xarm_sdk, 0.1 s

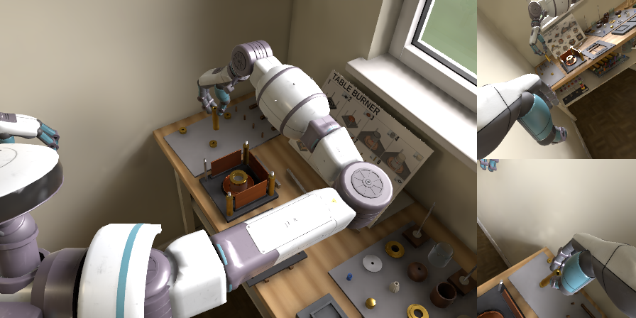R 727 -298 234, 1 0 -100, 59 81 1, 9, tips 21 43 153, 34 72 154, 9 73 154. L 501 170 257, 1 0 -100, -49 87 -1, 58, tips 21 -19 153, 30 -97 154, 6 -97 155. Base. Camera -247 -382 1100, 66 1 -75, 1 -100 0
right.set_servo_cartesian([727.0, -298.3, 234.0, 179.4, 0.5, 144.0])
right.set_gripper_position(66)
right.move_thumb(21.5, 42.9, 152.5)
right.move_index(34.1, 72.0, 154.1)
right.move_middle(8.6, 73.1, 154.0)
left.set_servo_cartesian([501.1, 169.8, 257.2, -179.7, 0.2, -150.4])
left.set_gripper_position(412)
left.move_thumb(21.4, -18.9, 152.8)
left.move_index(29.7, -96.8, 154.4)
left.move_middle(6.0, -97.2, 154.6)
base.move(0.0, 0.0, 0.0)

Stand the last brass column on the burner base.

right.set_servo_cartesian([673.6, -284.4, 252.2, 179.8, 0.1, 147.8])
right.set_gripper_position(0)
right.move_thumb(21.1, 53.9, 149.1)
right.move_index(32.8, 66.4, 152.3)
right.move_middle(8.3, 66.8, 151.7)
left.set_servo_cartesian([501.1, 169.7, 257.2, -179.7, 0.2, -150.4])
left.move_thumb(21.6, -18.6, 152.8)
left.move_index(29.7, -96.4, 154.6)
left.move_middle(6.0, -96.9, 154.1)
